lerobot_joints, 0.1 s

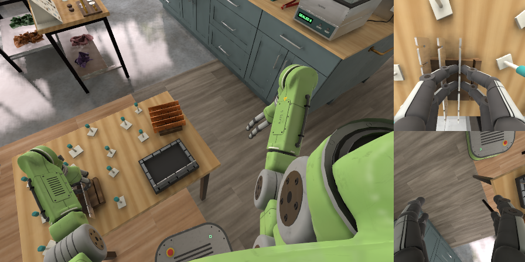R joints 36 -28 83 60 116 153 1, 384 -414 973, 0 0 -100, 19 98 0, 126, tips 18 -74 147, 18 74 147, -18 74 147, -18 -74 147. L joints 22 -9 48 56 141 117 -139, 468 351 811, 0 0 -100, 20 -98 0, 1, tips 18 9 146, 18 -9 147, -18 -8 147, -18 9 146. Torso joints 759. Base. Camera 98 -23 1592, 51 -17 -84, -32 -95 0
{"right_j1.pos": 35.7, "right_j2.pos": -28.0, "right_j3.pos": 83.0, "right_j4.pos": 59.7, "right_j5.pos": 115.7, "right_j6.pos": 153.1, "right_j7.pos": 1.0, "right_grip.pos": 100, "right_thumb_x.pos": 18.5, "right_thumb_y.pos": -73.8, "right_thumb_z.pos": 146.7, "right_index_x.pos": 18.4, "right_index_y.pos": 73.7, "right_index_z.pos": 146.7, "right_middle_x.pos": -18.4, "right_middle_y.pos": 73.7, "right_middle_z.pos": 146.7, "right_ring_x.pos": -18.4, "right_ring_y.pos": -73.7, "right_ring_z.pos": 146.7, "left_j1.pos": 21.7, "left_j2.pos": -8.9, "left_j3.pos": 48.2, "left_j4.pos": 55.7, "left_j5.pos": 141.1, "left_j6.pos": 116.6, "left_j7.pos": -139.1, "left_grip.pos": 1, "left_thumb_x.pos": 18.4, "left_thumb_y.pos": 8.7, "left_thumb_z.pos": 146.3, "left_index_x.pos": 18.4, "left_index_y.pos": -8.6, "left_index_z.pos": 146.7, "left_middle_x.pos": -18.4, "left_middle_y.pos": -8.4, "left_middle_z.pos": 146.9, "left_ring_x.pos": -18.4, "left_ring_y.pos": 9.0, "left_ring_z.pos": 146.3, "t1.pos": 759.4, "forward.pos": 0.0, "left.pos": 0.0, "turn_left.pos": 0.0}

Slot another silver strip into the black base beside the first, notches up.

{"right_j1.pos": 35.6, "right_j2.pos": -27.9, "right_j3.pos": 83.0, "right_j4.pos": 59.6, "right_j5.pos": 115.7, "right_j6.pos": 153.1, "right_j7.pos": 1.0, "right_grip.pos": 100, "right_thumb_x.pos": 18.5, "right_thumb_y.pos": -73.8, "right_thumb_z.pos": 146.7, "right_index_x.pos": 18.4, "right_index_y.pos": 73.6, "right_index_z.pos": 146.7, "right_middle_x.pos": -18.4, "right_middle_y.pos": 73.6, "right_middle_z.pos": 146.7, "right_ring_x.pos": -18.4, "right_ring_y.pos": -73.6, "right_ring_z.pos": 146.7, "left_j1.pos": 21.7, "left_j2.pos": -8.9, "left_j3.pos": 48.2, "left_j4.pos": 55.7, "left_j5.pos": 141.1, "left_j6.pos": 116.6, "left_j7.pos": -139.1, "left_grip.pos": 0, "left_thumb_x.pos": 18.4, "left_thumb_y.pos": 4.4, "left_thumb_z.pos": 144.4, "left_index_x.pos": 18.4, "left_index_y.pos": -1.4, "left_index_z.pos": 142.9, "left_middle_x.pos": -18.4, "left_middle_y.pos": -0.1, "left_middle_z.pos": 143.1, "left_ring_x.pos": -18.4, "left_ring_y.pos": 1.8, "left_ring_z.pos": 143.5, "t1.pos": 759.4, "forward.pos": -0.1, "left.pos": 0.1, "turn_left.pos": 0.0}
